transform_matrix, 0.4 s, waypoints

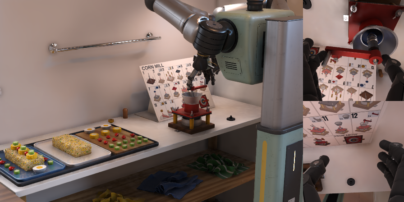R 577 -298 215, 25 0 -97, 0 -100 0, 91, tips 0 -55 145, 23 54 147, 0 54 147, -23 54 147. L 413 -64 209, 26 -9 -96, 2 100 -8, 98, tips 0 60 145, 23 -77 145, 0 -56 147, -23 -85 143. Base. Camera -1203 1620 748, 73 -63 -26, -65 -76 0
right matrix: 0.969 0.001 0.248 0.577 0.000 -1.000 0.001 -0.298 0.248 -0.001 -0.969 0.215; gripper: 0.091; thumb: 0.000 -0.055 0.145; index: 0.023 0.054 0.147; middle: 0.000 0.054 0.147; ring: -0.023 0.054 0.147
left matrix: -0.965 0.021 0.262 0.413 -0.002 0.996 -0.087 -0.064 -0.263 -0.085 -0.961 0.209; gripper: 0.098; thumb: 0.000 0.060 0.145; index: 0.023 -0.077 0.145; middle: 0.000 -0.056 0.147; ring: -0.023 -0.085 0.143
base: 0.000 0.000 0.000

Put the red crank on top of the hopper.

right matrix: 0.969 0.001 0.248 0.577 0.001 -1.000 0.001 -0.298 0.248 -0.001 -0.969 0.215; gripper: 0.092; middle: 0.000 0.055 0.147
left matrix: -0.965 0.022 0.261 0.413 -0.002 0.996 -0.090 -0.064 -0.262 -0.088 -0.961 0.199; gripper: 0.084; thumb: 0.000 0.043 0.146; middle: 0.000 -0.030 0.146; ring: -0.023 -0.089 0.140
